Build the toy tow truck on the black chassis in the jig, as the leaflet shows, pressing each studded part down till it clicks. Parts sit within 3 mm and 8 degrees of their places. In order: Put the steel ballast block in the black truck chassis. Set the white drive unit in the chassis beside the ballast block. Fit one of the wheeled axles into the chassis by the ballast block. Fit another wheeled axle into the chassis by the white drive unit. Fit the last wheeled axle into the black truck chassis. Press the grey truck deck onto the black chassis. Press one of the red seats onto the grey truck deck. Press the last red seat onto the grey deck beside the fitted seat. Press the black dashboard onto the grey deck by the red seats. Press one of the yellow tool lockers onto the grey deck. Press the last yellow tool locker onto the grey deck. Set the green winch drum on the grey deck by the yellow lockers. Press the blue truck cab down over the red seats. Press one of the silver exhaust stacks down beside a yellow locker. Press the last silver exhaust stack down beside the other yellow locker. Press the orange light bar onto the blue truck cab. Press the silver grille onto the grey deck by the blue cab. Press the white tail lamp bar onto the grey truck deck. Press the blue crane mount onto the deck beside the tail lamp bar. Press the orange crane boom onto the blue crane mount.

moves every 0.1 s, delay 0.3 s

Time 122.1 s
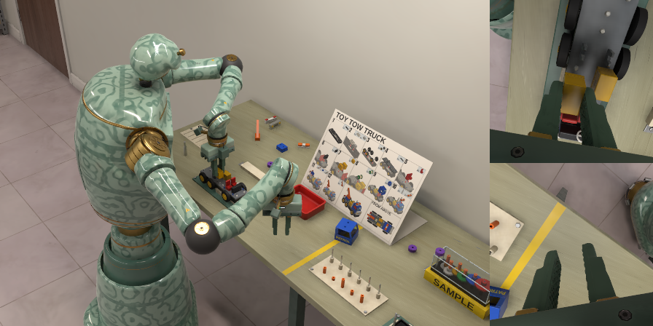C535 R523813605500600500400500504024e469774558 L473827697500600500578500562019e484759768

hold
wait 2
L500504502
L500509504
L499514504
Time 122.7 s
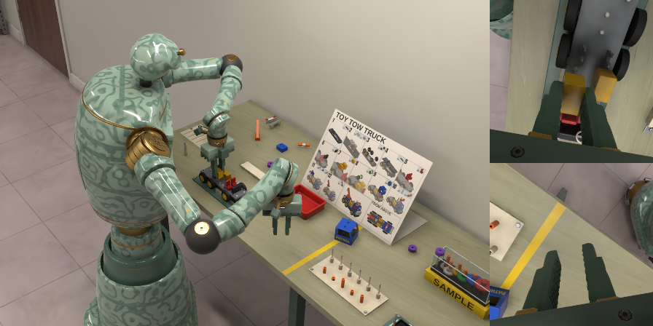C535 R523813605500600500400500504024e469774558 L473827697500600500578500562019e484759768

L499514501
L499511500
L500507500
L500506500
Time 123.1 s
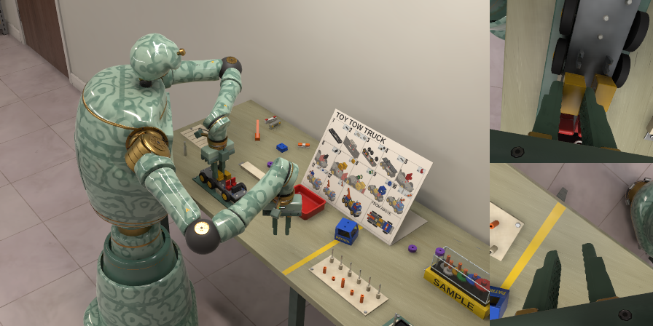C535 R523813605500600500400500504024e469774558 L473831699500600500578500562019e483762770

L500507500
L499508500
L499510500
L500512501
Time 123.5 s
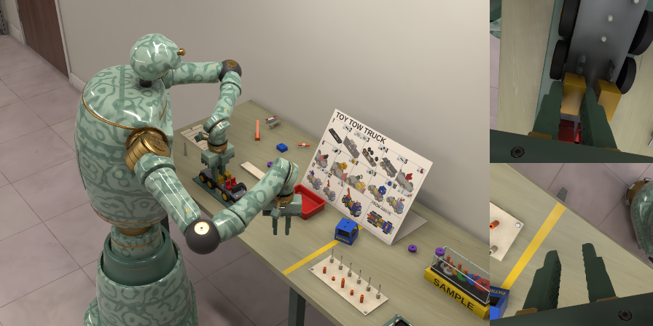C535 R523813605500600500400500504024e469774558 L473835698500600500578500562019e483765769

L500514501499500500500
hold
hold
L499507501e498509501
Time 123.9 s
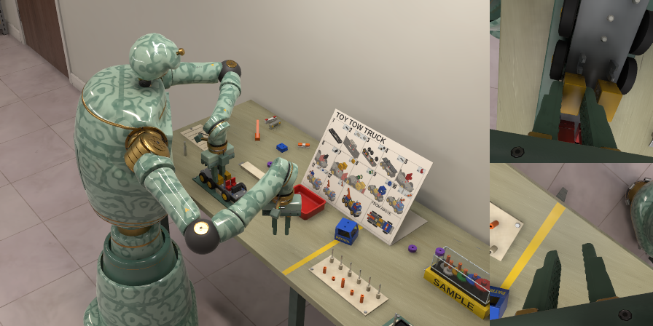C535 R523813605501600500400501504024e469774558 L473835698500600500578500562019e483765769

L499502501
L499500501
L499500500500500500510
L499500500500500500505
